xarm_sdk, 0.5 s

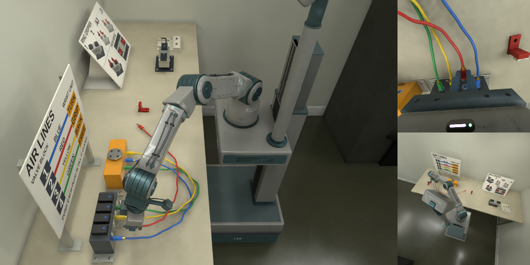R 475 566 67, 20 1 -98, -2 100 1, 12. Base. Camera 309 1049 976, -4 -70 -71, -100 2 4
arm.set_servo_cartesian([474.5, 566.5, 66.9, 179.4, 11.8, -178.9])
arm.set_gripper_position(92)
base.move(0.0, 0.0, 0.0)

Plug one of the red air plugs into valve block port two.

arm.set_servo_cartesian([493.2, 566.5, 59.0, 179.4, 11.8, -178.9])
arm.set_gripper_position(0)
base.move(-0.1, 0.0, 0.0)
